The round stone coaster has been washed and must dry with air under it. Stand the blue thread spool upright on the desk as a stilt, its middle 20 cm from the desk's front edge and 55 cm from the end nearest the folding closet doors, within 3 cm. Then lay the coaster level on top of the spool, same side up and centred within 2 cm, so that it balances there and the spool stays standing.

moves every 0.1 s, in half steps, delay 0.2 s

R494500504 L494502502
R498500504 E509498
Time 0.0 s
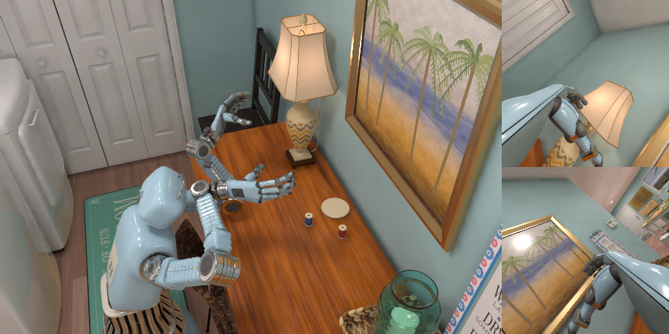C541 R506748529571498571568475431108t516523626i525655627m507655627r489656622l472656603e460766459 L484746618600499501501528404108t516477626i525345627m507345627r489344622l472344603e460831588

E531492
E562484
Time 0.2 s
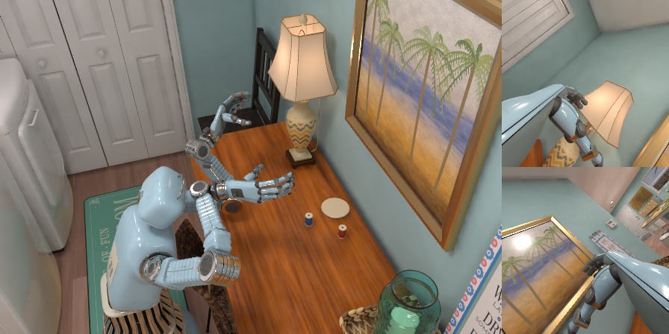C541 R505748528571498571568475431108t516523626i525655627m507655627r489656622l472656603e460766459 L483746618600499501502529404108t516477626i525345627m507345627r489344622l472344603e460831588

E594476
E621470
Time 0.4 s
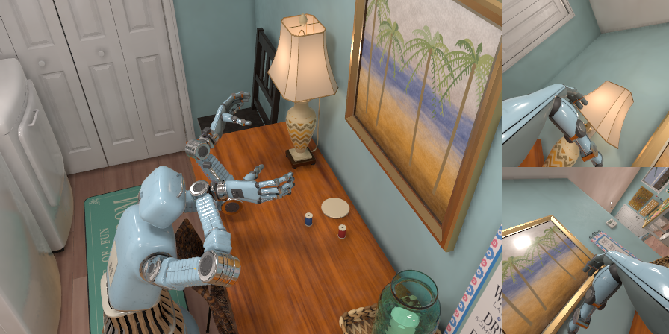C541 R505748528571498571568475431108t516523626i525655627m507655627r489656622l472656603e460766459 L483746618600499501502529404108t516477626i525345627m507345627r489344622l472344603e460831588

E638465
E643464
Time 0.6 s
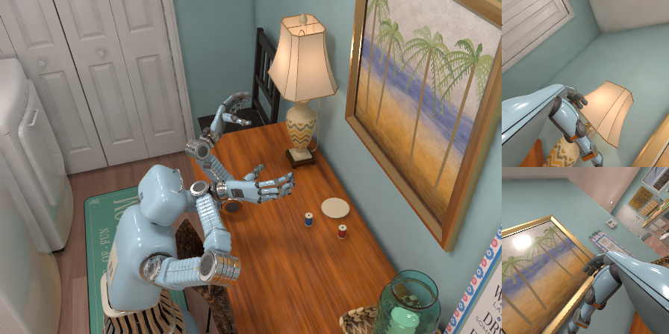C541 R505748528571498571568475431108t516523626i525655627m507655627r489656622l472656603e460766459 L483746618600499501502529404108t516477626i525345627m507345627r489344622l472344603e460831588

E635466
L499500504 E615471
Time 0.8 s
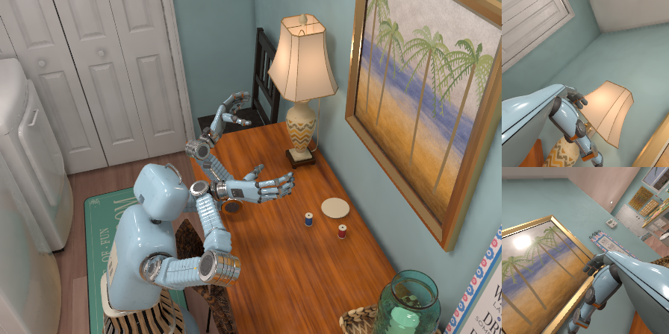C541 R505748529571498571568475431108t516523626i525655627m507655627r489656622l472656603e460766459 L483746618600499501502529404108t516477626i525345627m507345627r489344622l472344603e460831588

E586478
E551487
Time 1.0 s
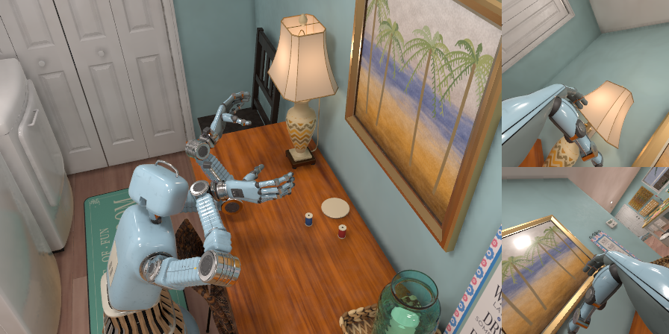C541 R505748528571498571568475431108t516523626i525655627m507655627r489656622l472656603e460766459 L483746618600499501502529404108t516477626i525345627m507345627r489344622l472344603e460831588

hold
hold
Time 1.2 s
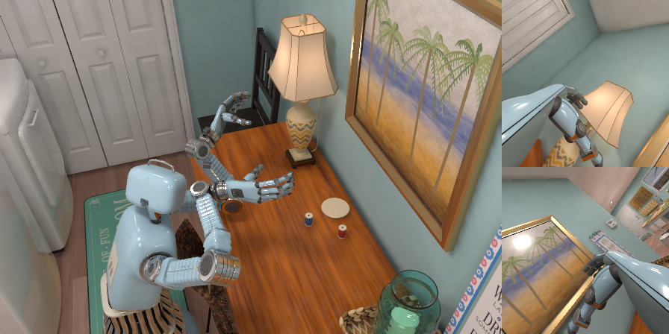C541 R505748528571498571568475431108t516523626i525655627m507655627r489656622l472656603e460766459 L483746618600499501502529404108t516477626i525345627m507345627r489344622l472344603e460831588

hold
hold
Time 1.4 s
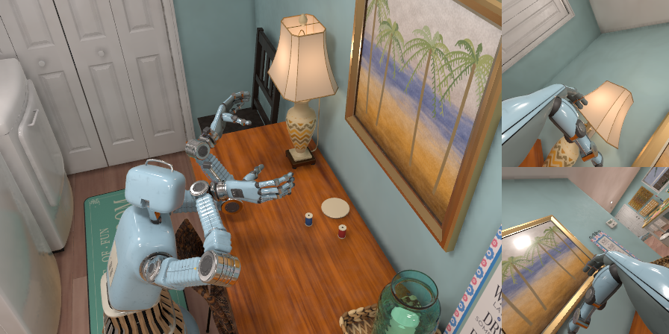C541 R505748528571498571568475431108t516523626i525655627m507655627r489656622l472656603e460766459 L483746618600499501502529404108t516477626i525345627m507345627r489344622l472344603e460831588

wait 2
E498501
E482511
E453528
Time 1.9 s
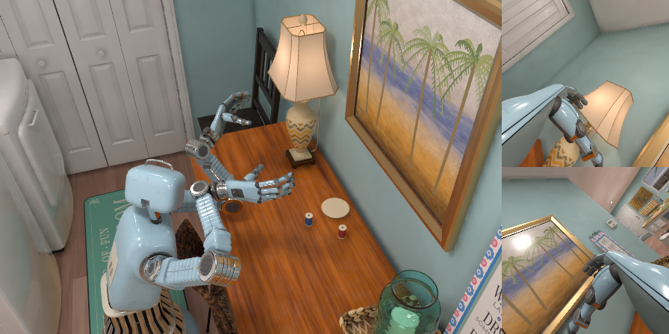C541 R505748528571498571568475431108t516523626i525655627m507655627r489656622l472656603e460766459 L483746618600499501502529404108t516477626i525345627m507345627r489344622l472344603e460831588

E419547
E392563
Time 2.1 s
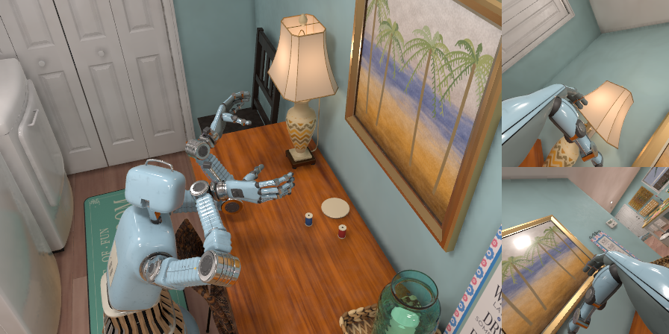C541 R505748528571498571568475431108t516523626i525655627m507655627r489656622l472656603e460766459 L483746618600499501502529404108t516477626i525345627m507345627r489344622l472344603e460831588

E380570
E387566
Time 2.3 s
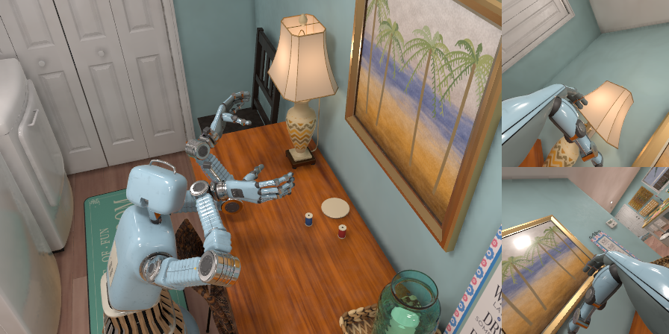C541 R505748528571498571568475431108t516523626i525655627m507655627r489656622l472656603e460766459 L483746618600499501502529404108t516477626i525345627m507345627r489344622l472344603e460831588

E410552
E445532
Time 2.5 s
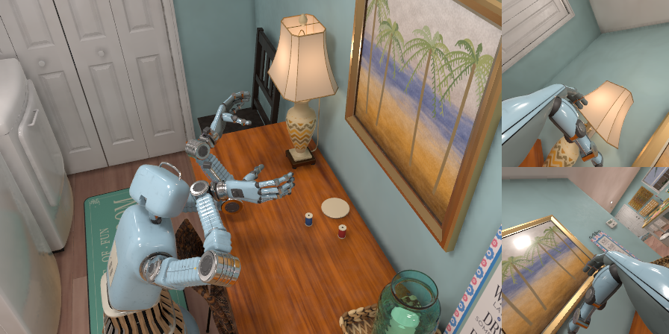C541 R505748528571498571568475431108t516523626i525655627m507655627r489656622l472656603e460766459 L483746618600499501502529404108t516477626i525345627m507345627r489344622l472344603e460831588

hold
hold
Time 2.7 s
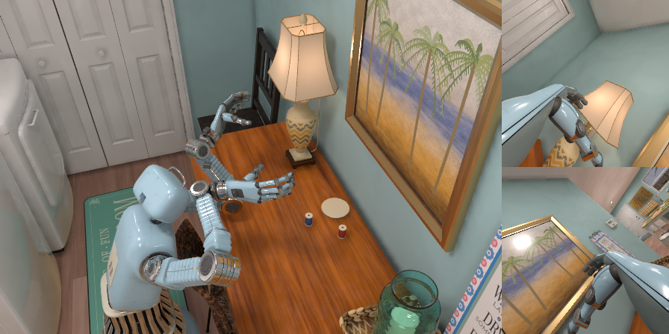C541 R505748528571498571568475431108t516523626i525655627m507655627r489656622l472656603e460766459 L483746618600499501502529404108t516477626i525345627m507345627r489344622l472344603e460831588

hold
hold
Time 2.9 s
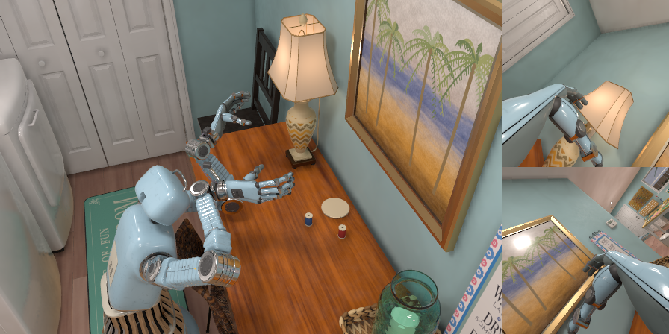C541 R505748528571498571568475431108t516523626i525655627m507655627r489656622l472656603e460766459 L483746618600499501502529404108t516477626i525345627m507345627r489344622l472344603e460831588

hold
hold
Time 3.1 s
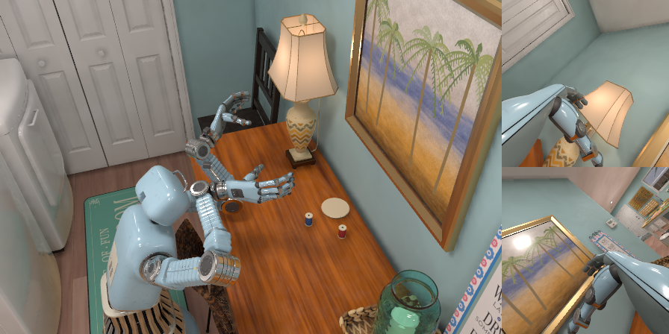C541 R505748528571498571568475431108t516523626i525655627m507655627r489656622l472656603e460766459 L483746618600499501502529404108t516477626i525345627m507345627r489344622l472344603e460831588

R498498504
R496492503 L496496503e501494467
R494482504e499526453 L494484504501500498500e496486454
R492472503501500498500e501520453 L490472502e492476447
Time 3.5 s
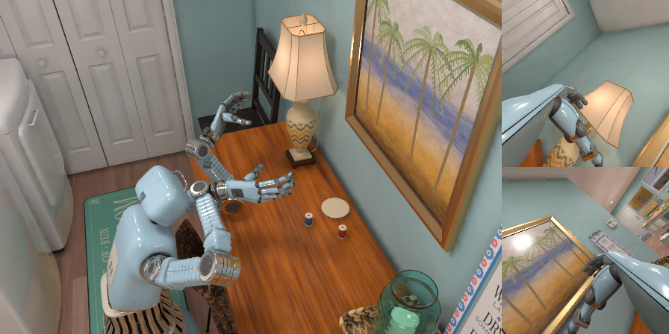C541 R505748528571498571568475431108t516523626i525655627m507655627r489656622l472656603e460766459 L483746618600499501502529404108t516477626i525345627m507345627r489344622l472344603e460831588

R494466499e492508452 L493466501e487468449
R493456501e489500450 L495458502e484462450
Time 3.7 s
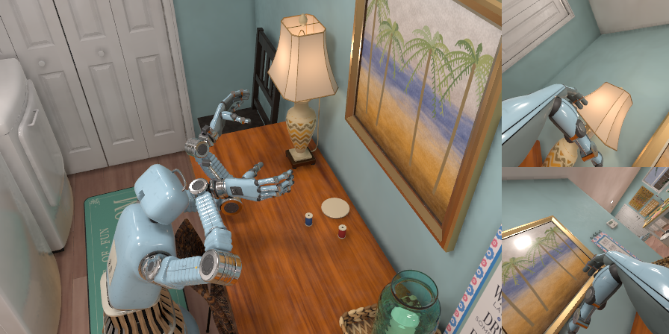C541 R505745529571498571568475431108t516523626i525655627m507655627r489656622l472656603e460766459 L482743618600498501502529404108t516477626i525345627m507345627r489344622l472344603e460829586

R496450505e486496451 L496452503e484456450
R497452505e484494450 L497456505498500499500e484458455
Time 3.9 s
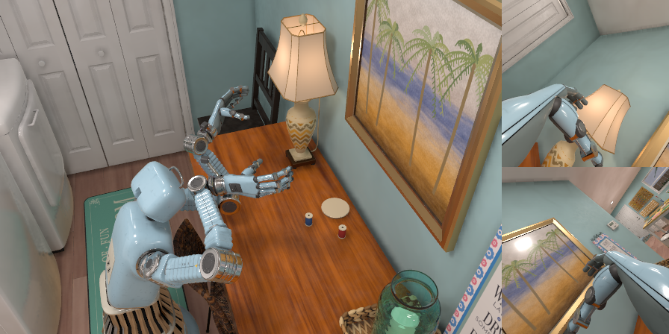C541 R504740528571497571568475431108t516523626i525655627m507655627r489656622l472656603e461764459 L482738617600498501502529404108t516477626i525345627m507345627r489344622l472344603e458825583

R499460506e482494446 L499464506e483464458
R501464507e480492446 L500466509e482466460
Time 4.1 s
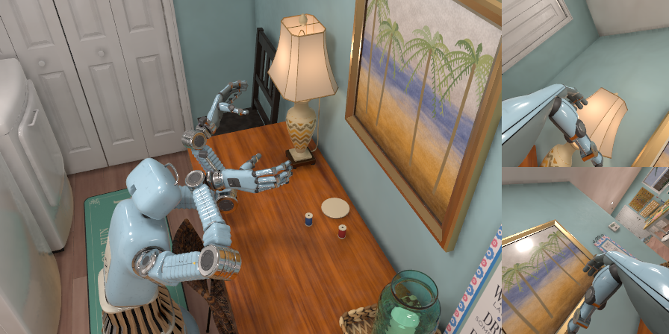C541 R503734528571497570568475431108t516523626i525655627m507655627r489656622l472656603e461760460 L481732617600498501502529404108t516477626i525345627m507345627r489344622l472344603e457820580

R501462507e477490442 L500464509e482464460
R499460506e477490442 L499462506e483462458
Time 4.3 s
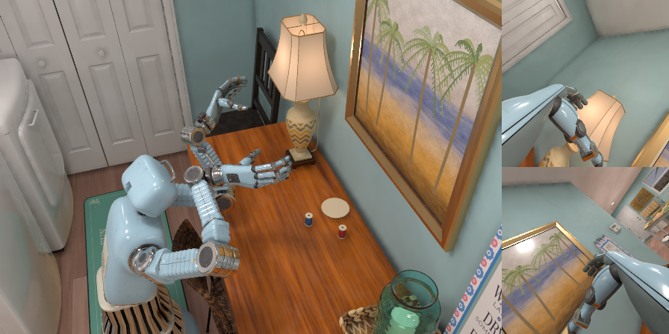C541 R503730528571497571568475431108t516523626i525655627m507655627r489656622l472656603e460757460 L481728617600497501502529404108t516477626i525345627m507345627r489344622l472344603e455815578

R498462504501500498500e477490442 L498464504e483466458
R499462502e476488439 L499464502e482464460
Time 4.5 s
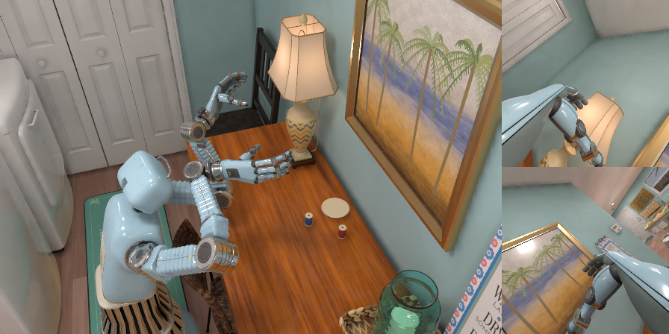C541 R503726528571497571568474431108t516523626i525655627m507655627r489656622l472656603e459753460 L481724617600497501502529404108t516477626i525345627m507345627r489344622l472344603e453811577

R501460503500500500500e475486441 L498460504e482462460
R500458504e477486442 L497460505e482460460
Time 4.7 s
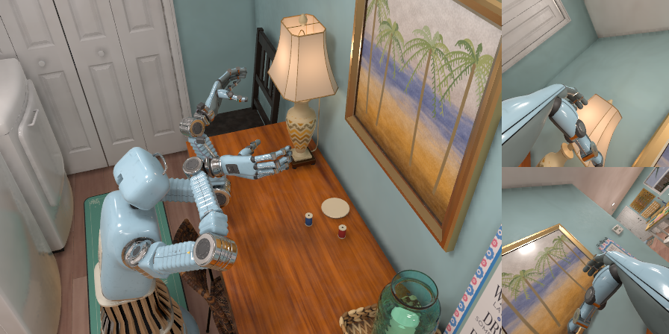C541 R503721528571497570567474431108t516523626i525655627m507655627r489656622l472656603e459749460 L481719617600497501502529404108t516477626i525345627m507345627r489344622l472344603e451807575

R499460506e477486442 L499462506e482460460
R501460507e475486441 L503464508e483460458
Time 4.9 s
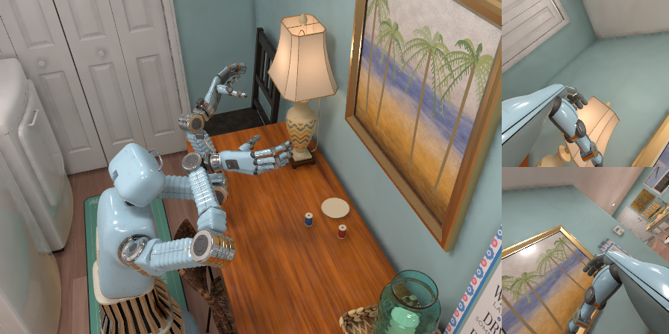C541 R503716528571497570567474431108t516523626i525655627m507655627r489656622l472656603e458745460 L481714617600497501502529404108t516477626i525345627m507345627r489344622l472344603e449803574

R503464508e476488439 L503466508e483462458
R502464505e477488438 L501468507e483462458
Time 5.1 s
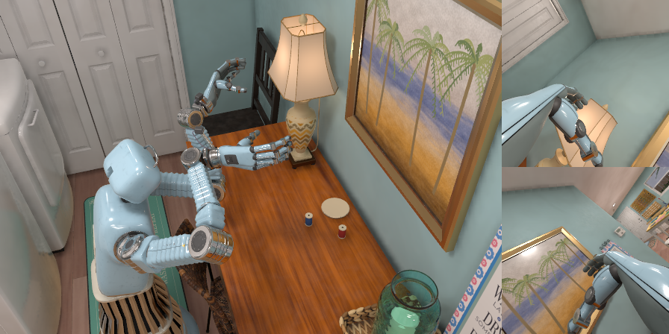C541 R503711528571497570567474431108t516523626i525655627m507655627r489656622l472656603e457741461 L481709617600497501502529404108t516477626i525345627m507345627r489344622l472344603e447798573

R500460504e477486438 L501464507e483460458
R500460504e477484438 L500462504e484456456
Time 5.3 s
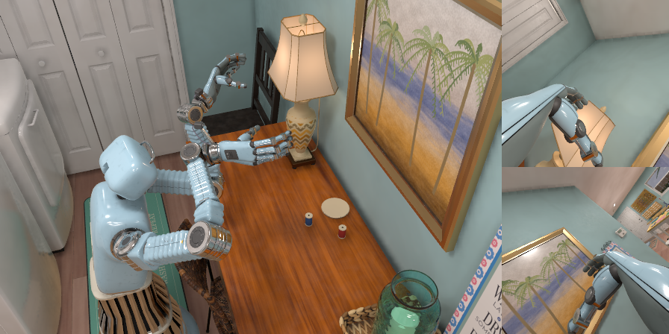C541 R504707528571497570568474431108t516523626i525655627m507655627r489656622l472656603e456737461 L482705617600497501502529404108t516477626i525345627m507345627r489344622l472344603e446794572

R502462505e477486438 L500464504e484458456
R503462504e477488438 L502466505499500502500e484458456
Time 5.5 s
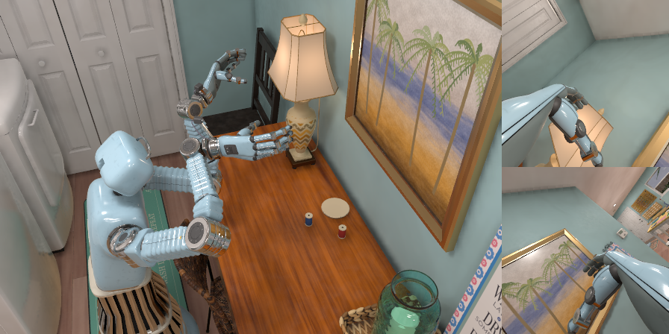C541 R504703528571497570567474431108t516523626i525655627m507655627r489656622l472656603e456733461 L482702617600497501502529404108t516477626i525345627m507345627r489344622l472344603e444789571

R503462504499500502500e479488438 L502466505e484458455
R502466505e479490438 L501468507e484460455
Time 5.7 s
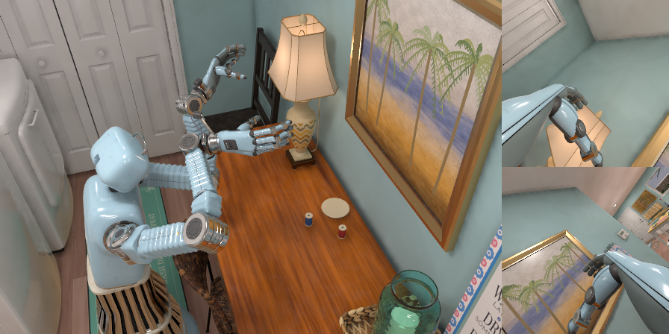C541 R504698528571497570567474431108t516523626i525655627m507655627r489656622l472656603e455729461 L482696617600498501502529404108t516477626i525345627m507345627r489344622l472344603e443785570

R504472506e482492438 L503474508e484466455
R504480506e482498436 L503482508e484474452
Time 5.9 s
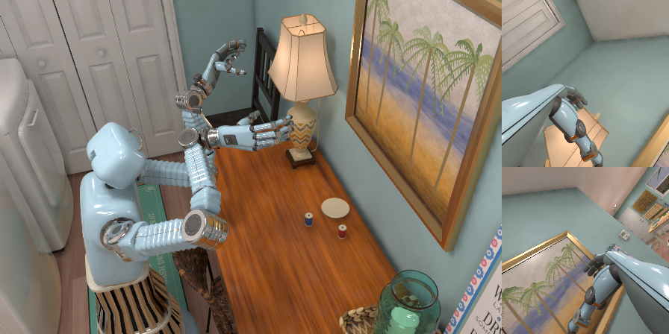C541 R504694528571498570568474431108t516523626i525655627m507655627r489656622l472656603e455726462 L482692617600498501502529404108t516477626i525345627m507345627r489344622l472344603e441780569

R504490506e486510437 L502494505499500502500e486484451
Re488520438 L502502505e492492456
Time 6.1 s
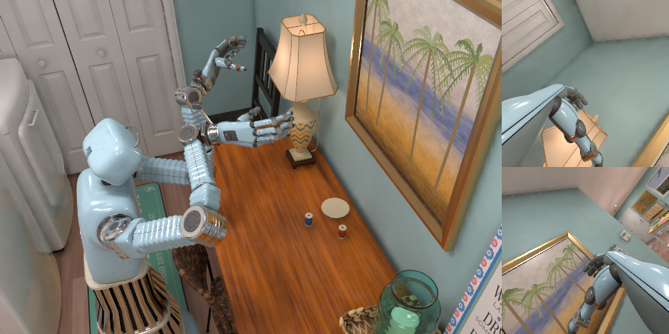C541 R504691528571498570568474431108t516523626i525655627m507655627r489656622l472656603e454723462 L483689618600498501502529404108t516477626i525345627m507345627r489344622l472344603e440777568

R505502504
hold
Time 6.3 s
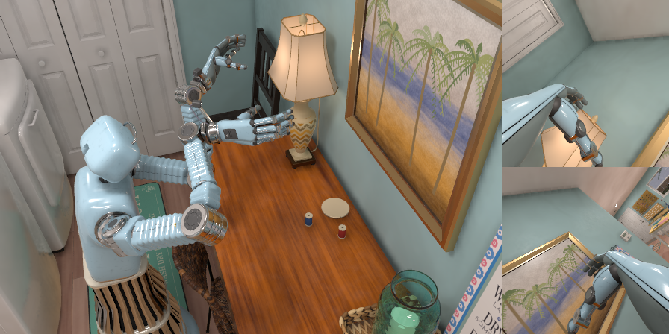C541 R505690528571498570568474431108t516523626i525655627m507655627r489656622l472656603e455722462 L483688617600499501502529404108t516477626i525345627m507345627r489344622l472344603e439775566

hold
hold
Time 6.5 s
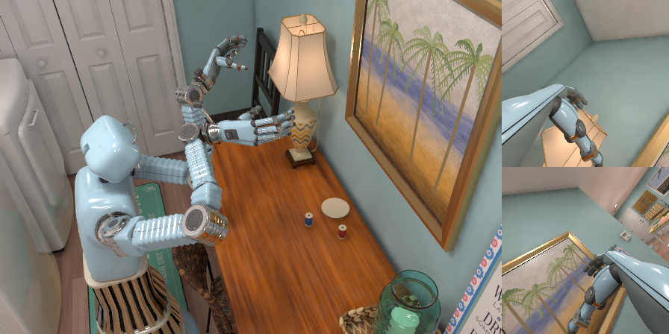C541 R505691528571498570568474431108t516523626i525655627m507655627r489656622l472656603e455722462 L483689618600499501502529404108t516477626i525345627m507345627r489344622l472344603e439775566

L500502504
L504500500500502500500
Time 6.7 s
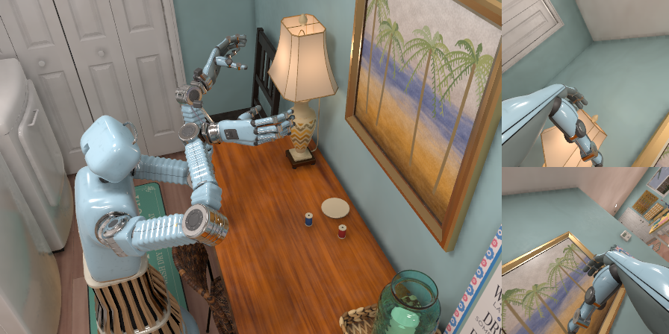C541 R505690529571498570568474431108t516523626i525655627m507655627r489656622l472656603e455722462 L483688618600499502502529404108t516477626i525345627m507345627r489344622l472344603e439775566

L510496489502504496500e495506478
L519494476504508495500e496514494
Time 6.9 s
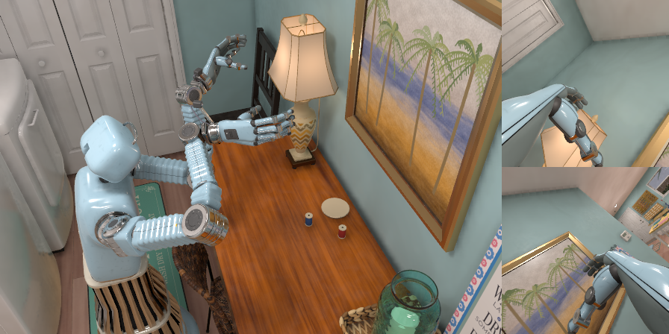C541 R505690528571498570568474431108t516523626i525655627m507655627r489656622l472656603e455722462 L483688617600499501502529404108t516477626i525345627m507345627r489344622l472344603e439775566

L533498465509512495500e496520503
L547508450511516496500e495526511
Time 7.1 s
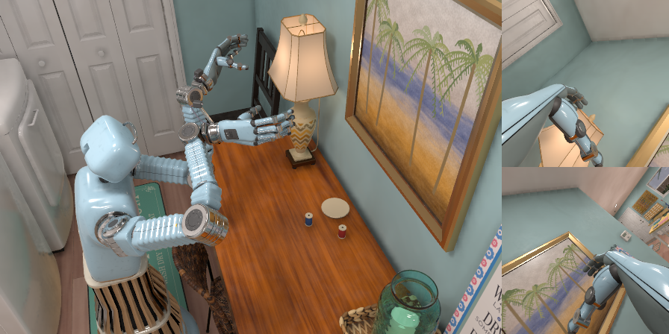C541 R505690528571497570568474431108t516523626i525655627m507655627r489656622l472656603e455722462 L485687615600497499500531405108t516477626i525345627m507345627r489344622l472344603e439776567

L561524434509520500500e492530521
L575548423509522504500e490534530
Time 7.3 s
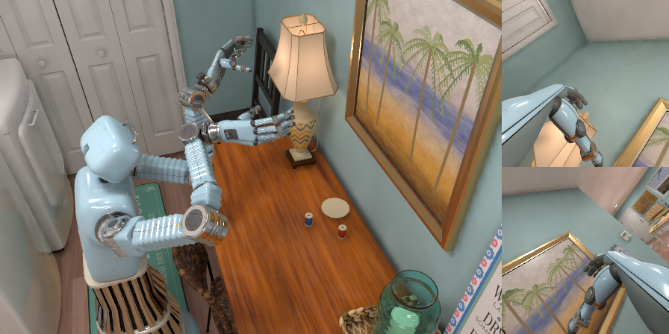C541 R505690528571498570568474431108t516523626i525655627m507655627r489656622l472656603e455722462 L489687609600495494496534406108t516477626i525345627m507345627r489344622l472344603e438778571

L589584419509526513500e484538537
L600624420507528521500e480540541
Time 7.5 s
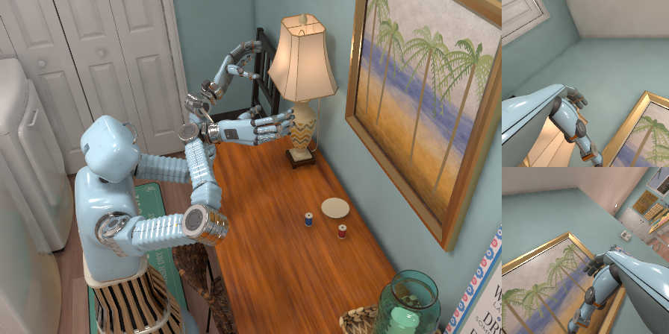C541 R505690528571498570568474431108t516523626i525655627m507655627r489656622l472656603e455722462 L496690600599496487489538408108t516477626i525345627m507345627r489344622l472344603e437783577

L600666429504526529500e475540546
L593708443499522538500e471540546
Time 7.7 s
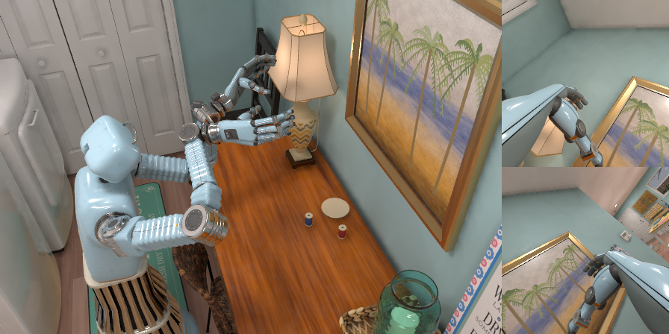C541 R505690528571498570568474431108t516523626i525655627m507655627r489656622l472656603e455722462 L507701590597502478478540411108t516477626i525345627m507345627r489344622l472344603e435788584

L577742462497518543500e468536542
L553762483493512546500e467532540
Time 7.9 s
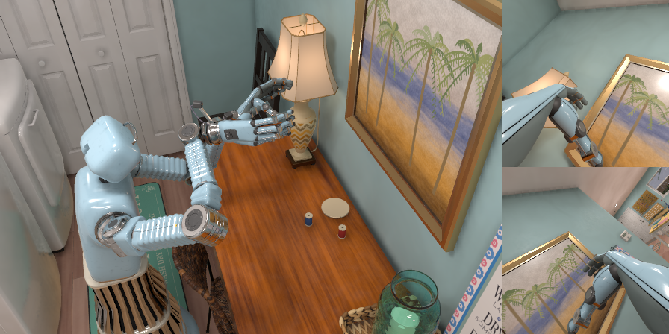C541 R505690528571498570568474431108t516523626i525655627m507655627r489656622l472656603e455722462 L518721581594514469466538414108t516477626i525345627m507345627r489344622l472344603e430795592

L525770503491506549500e468526533
L498762521491500549500e472520524
